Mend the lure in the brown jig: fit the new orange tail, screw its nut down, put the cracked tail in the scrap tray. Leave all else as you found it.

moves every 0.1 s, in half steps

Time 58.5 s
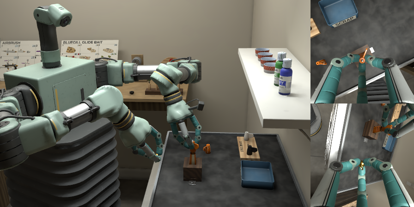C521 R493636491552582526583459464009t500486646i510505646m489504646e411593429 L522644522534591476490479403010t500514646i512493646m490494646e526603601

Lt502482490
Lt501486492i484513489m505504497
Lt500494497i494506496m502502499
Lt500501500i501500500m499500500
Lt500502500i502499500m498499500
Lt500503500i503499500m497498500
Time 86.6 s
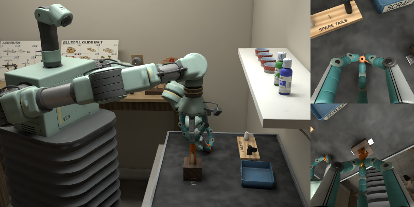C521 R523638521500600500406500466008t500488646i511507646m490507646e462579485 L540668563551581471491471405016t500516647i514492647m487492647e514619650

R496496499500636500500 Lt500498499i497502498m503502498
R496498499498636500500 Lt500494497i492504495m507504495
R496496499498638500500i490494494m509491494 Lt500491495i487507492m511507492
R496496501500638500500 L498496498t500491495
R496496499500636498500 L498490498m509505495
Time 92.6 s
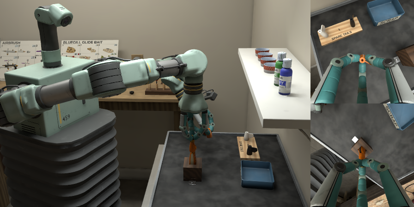C521 R523636521500600499511499401002t500491647i507503647m490506647e461575487 L540651563551581471491471405012t500515646i512493646m489494645e515611649

R496498499500546500500t500508496i490496495m511493494
R496498499502568498500t500509496i489496494m513492493
R494498501502590498500i487494493m513491492
R496498499500608498500t500510495i486493492m514492492
R496498499500618500500t500511494i485493491m515491491
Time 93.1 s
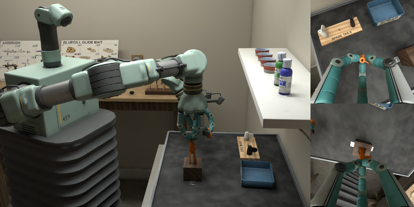C521 R523636521500600500452500412001t500492647i506502647m491506647e461576486 L540651563551581471491471405012t500515646i512493646m489494645e515611649

R496498501500622500500t500512494i484492490m516490490
R496500501500622500500t500512493i483492489m517490489e507520503
R496500501500622500500t500513493i482491488m518489488
R496500501500622500500t500514492i481491487m519488487
R496500499500622498500i480490486m520488486
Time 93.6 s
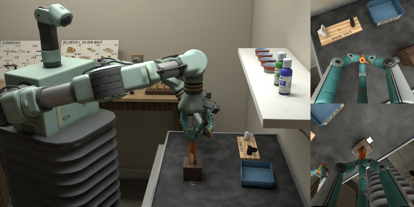C521 R523636521499600500403499477000t500493646i506502647m491506647e462578486 L540651563551581471491471405012t500515646i512493646m489494645e515611649

R496500499500624498500t500515491m521487485
R496500499500624498500t500516491i479489485m522487485
R496500499500624500500t500516490i478488484m523486484
R498500498500620500500t500517489i477488482m524486482
R498500498500612500500t500518489i476487482m525485482
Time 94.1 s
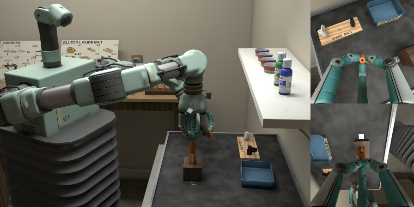C521 R523636521500600500423499564000t500494646i506502647m491506647e462580485 L540651563551581471491471405012t500515646i512493646m489494645e515611649

R496500499500602500500t500518488i475487480m526485480
R495500497498596498500t500519488i474486480m526484480
R495500497498592500500t500520487i473486478m527484478
R497500496498592500500i472486477m528483477
R498500498500592500500t500521486i471485476m529482476e507520505
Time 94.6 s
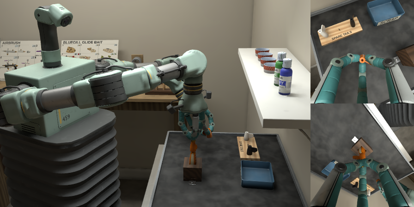C521 R523636521500600500494500600000t500494646i507501647m492507647e462581484 L540651563551581471491471405012t500515646i512493646m489494645e515611649

R496500499500592500500
R496498499500592500500
R495498497498592500500
R497498496498588500500
R496500499500562500500
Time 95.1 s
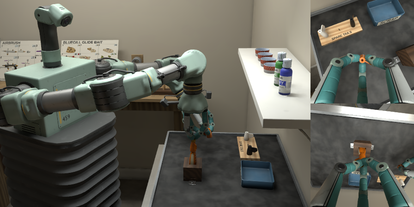C521 R523636521500600500558500581001t500494646i508500647m493509647e463584484 L540651563551581471491471405012t500515646i512493646m489494645e515611649

R496500499500532500500
hold
hold
hold
Rt500518488i473488479m524482479
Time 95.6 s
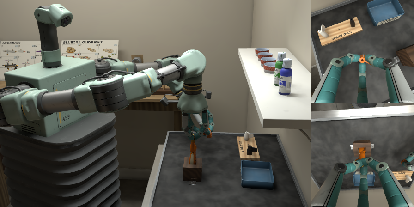C521 R523636521501600500565500576001t500494646i508499647m494509647e463585484 L540651563551581471491471405012t500515646i512493646m489494645e515611649

R498498498t500506495i487496490m511490490
Rt500491500i504506498m495499498
Rt500486501i510510500m489503500
Ri512511501m487503501
R496496499i510511502m490503502
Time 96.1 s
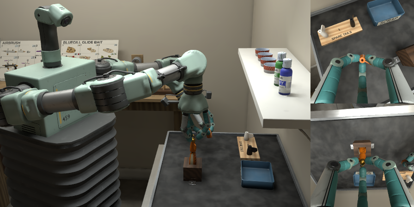C521 R523636521500600500565500576020t500482646i516507646m486510646e463585484 L540651563551581471491471405012t500515646i512493646m489494645e515611649

Ri504505501m496500501
Ri500501500
Ri498499500
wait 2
R496482499t500498500i501501500m499501500 L507496484t501489495i488511492m507504497
R494466499 L518496468t501485492i484514488m513507493
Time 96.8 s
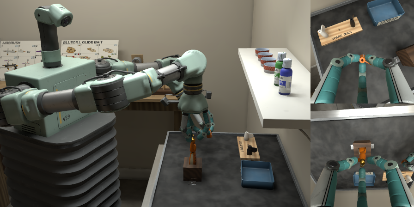C521 R523635521500600500565500576027t500479647i519511647m482510647e463584484 L540651562551581471491471405012t500515646i512493646m489494645e515611649

R480448494500494492500 L536494444500502502500t501485492
R464444485501490484500 L548494427t501485492i484514488
R447452472499484476500 L561494410502504502500t501485492
R436468466500480469500 L566496401
R432480465500476467500 L569498398502504502500
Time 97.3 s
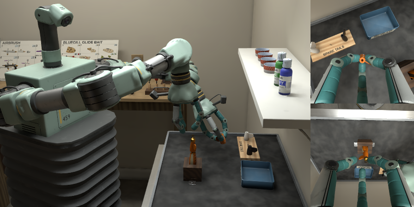C521 R516626517513599500558493581030t500477647i520512647m481511647e456579472 L552651546549582471490472405010t500514646i512494646m491495645e522611633

R430484465499476465500 L571502398t501483491i481516486m513508492
R430484467500478467500 L570504402500502502500t501481489i479517483m515510490
R430486467500478467500 L567506407500502502500t501479488i477518481m517511488
R430486467500478467500e435532419 L559506419t501479487
R432486467500478467500 L550504427500504500500t501479488
